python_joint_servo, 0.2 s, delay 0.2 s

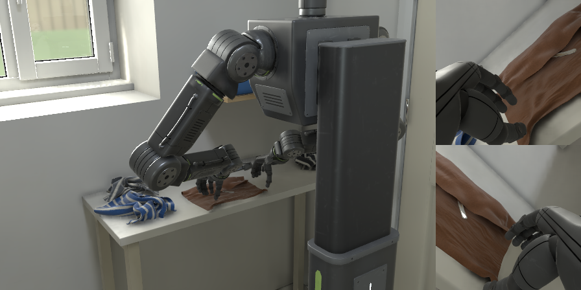R joints 6 37 -60 115 -22 -64 74, 389 -101 853, 20 3 -98, 98 3 20, 57, tips 13 5 104, 17 75 105, 3 74 105, -10 77 102, -23 76 91. L joints 18 38 -74 114 -21 -68 84, 388 89 848, 19 -5 -98, -98 3 -19, 23, tips 12 -21 105, 18 -57 105, 0 -58 106, -11 -57 102, -23 -59 92. Torso joints 853. Base. Camera -798 792 1420, 82 -50 -29, -53 -85 -3
right.servo_j([0.113, 0.637, -1.048, 2.010, -0.391, -1.122, 1.286])
right.gripper.move(0.057)
right.move_thumb(0.013, 0.005, 0.104)
right.move_index(0.017, 0.075, 0.105)
right.move_middle(0.003, 0.074, 0.105)
right.move_ring(-0.010, 0.077, 0.102)
right.move_little(-0.023, 0.076, 0.091)
left.servo_j([0.309, 0.672, -1.289, 1.987, -0.358, -1.179, 1.462])
left.gripper.move(0.023)
left.move_thumb(0.012, -0.021, 0.105)
left.move_index(0.018, -0.057, 0.105)
left.move_middle(0.000, -0.058, 0.106)
left.move_ring(-0.011, -0.057, 0.102)
left.move_little(-0.023, -0.059, 0.092)
torso.move(0.853)
base.move(0.000, 0.000, 0.000)

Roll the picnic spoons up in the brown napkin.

right.servo_j([0.159, 0.637, -1.051, 1.980, -0.248, -1.129, 1.230])
right.gripper.move(0.043)
right.move_thumb(0.013, 0.011, 0.104)
right.move_index(0.017, 0.066, 0.105)
right.move_middle(0.003, 0.066, 0.105)
right.move_ring(-0.010, 0.067, 0.102)
right.move_little(-0.023, 0.066, 0.092)
left.servo_j([0.346, 0.659, -1.283, 1.950, -0.219, -1.154, 1.403])
left.move_middle(0.000, -0.057, 0.106)
left.move_ring(-0.010, -0.058, 0.103)
